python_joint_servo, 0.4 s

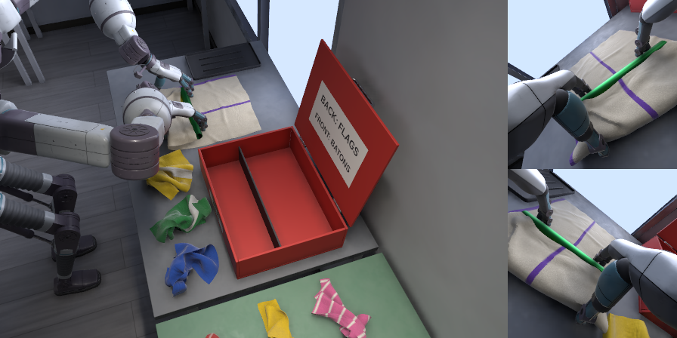R joints 123 37 -118 122 40 -66 97, 645 -44 32, -3 0 -100, 99 10 -3, 119, tips 22 -14 151, 30 132 153, 6 131 154. L joints 127 51 -124 124 38 -58 89, 648 163 30, -3 1 -100, -100 9 4, 119, tips 22 15 151, 30 -132 152, 6 -131 154. Torso joints 409. Base. Camera 527 -1238 1254, 20 59 -78, 95 -32 0
right.servo_j([2.153, 0.649, -2.063, 2.126, 0.699, -1.145, 1.692])
right.gripper.move(0.119)
right.move_thumb(0.022, -0.014, 0.151)
right.move_index(0.030, 0.132, 0.153)
right.move_middle(0.006, 0.131, 0.154)
left.servo_j([2.218, 0.887, -2.158, 2.164, 0.671, -1.014, 1.552])
left.gripper.move(0.119)
left.move_thumb(0.022, 0.015, 0.151)
left.move_index(0.030, -0.132, 0.152)
left.move_middle(0.006, -0.131, 0.154)
torso.move(0.409)
base.move(0.000, 0.000, 0.000)

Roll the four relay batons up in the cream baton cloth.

right.servo_j([2.196, 0.638, -2.056, 2.078, 0.873, -1.102, 1.592])
right.gripper.move(0.112)
right.move_thumb(0.021, -0.010, 0.153)
right.move_index(0.030, 0.125, 0.155)
right.move_middle(0.006, 0.127, 0.155)
left.servo_j([2.280, 0.857, -2.172, 2.118, 0.860, -0.990, 1.454])
left.gripper.move(0.113)
left.move_thumb(0.022, 0.010, 0.153)
left.move_index(0.030, -0.128, 0.155)
left.move_middle(0.006, -0.127, 0.154)
torso.move(0.407)
